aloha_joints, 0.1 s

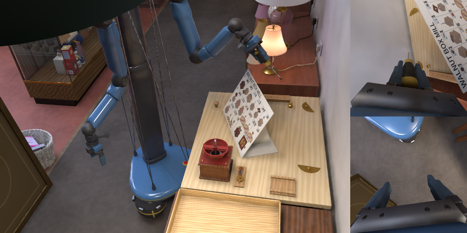R joints 78 -10 71 0 -62 0, 132 -449 726, 0 0 -100, 98 22 0, 94. L joints 25 9 130 -1 -95 82, 521 425 1199, 63 31 -72, -70 -18 -69, 30. Torso joints 831. Base. Camera 1664 -729 2111, -70 37 -61, 53 84 -10
[0.435, 0.165, 2.261, -0.016, -1.653, 1.439, 0.32, 1.353, -0.169, 1.248, 0.000, -1.075, -0.004, 1.00, 0.831, 0.000, 0.000, 0.000]

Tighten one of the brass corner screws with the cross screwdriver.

[0.328, 0.140, 2.287, -0.009, -1.657, 1.547, 0.00, 1.353, -0.169, 1.248, 0.000, -1.076, -0.005, 1.00, 0.831, 0.000, 0.000, 0.000]
